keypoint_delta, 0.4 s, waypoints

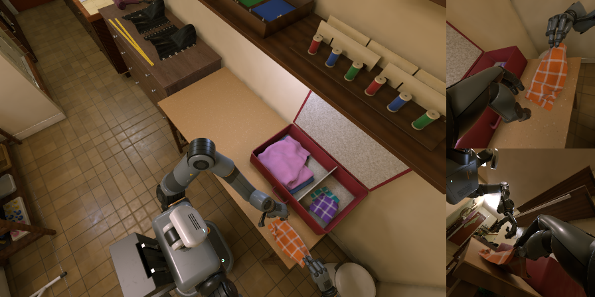R 397 1149 15, -42 38 83, -18 -93 33, 0, tips 14 36 125, 23 47 124, 6 48 125, -14 43 57. L 263 1098 204, -2 100 -3, -100 -2 4, 44, tips 17 -16 124, 26 -77 125, 6 -77 124, -13 -41 67. Base. Camera 1218, 0 88 47, 100 0 0

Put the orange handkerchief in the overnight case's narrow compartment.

R433345530593526508600528514t504524492i499492497m500492496r500500500 L500500500495500500504500500t500500500i500500501r500500500 B500500500
